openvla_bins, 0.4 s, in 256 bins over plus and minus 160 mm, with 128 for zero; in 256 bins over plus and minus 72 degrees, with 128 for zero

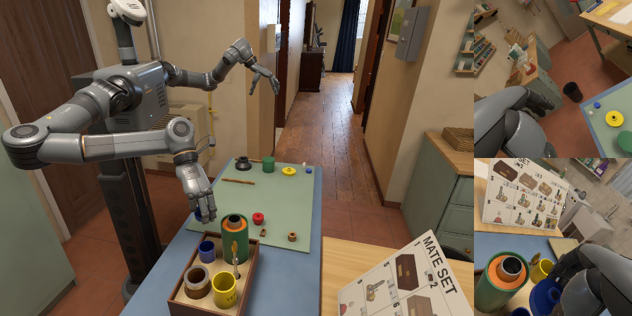R -86 144 688, 6 90 44, 40 38 -84, 48, tips 16 10 124, 26 74 125, 6 74 124, -13 42 57. L 126 -310 1213, 4 89 46, -99 -2 12, 96, tips 17 13 122, 29 -106 123, 6 -107 125, -18 -107 121. Base. Camera 663, -4 -89 -46

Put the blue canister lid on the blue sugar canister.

126 174 152 128 127 128 87 128 128 128 128 128 128 128 128 128 128 128 128 128 128 128 128 128 128 255 128 128 128 128 128 128 128 128 128 128 128 128 128 128 128
